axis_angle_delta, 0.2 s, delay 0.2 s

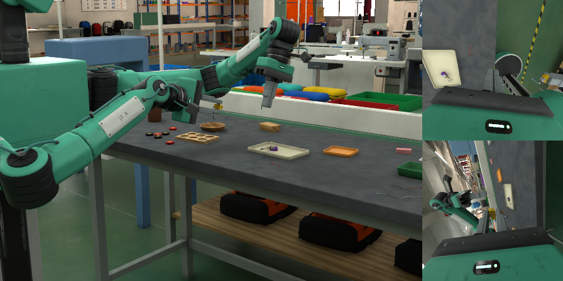R 468 333 202, 16 95 -27, -4 -26 -96, 16. L 507 509 190, -5 -31 -95, -16 -94 32, 1. Camera 1403 -721 458, -65 72 -24, 74 67 -1

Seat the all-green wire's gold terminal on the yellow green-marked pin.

right position: 0.0 0.0 0.0; gripper: 0.0
left position: -6.9 -8.0 4.7; rotation: -0.98 0.19 -0.05 8.7; gripper: 0.0
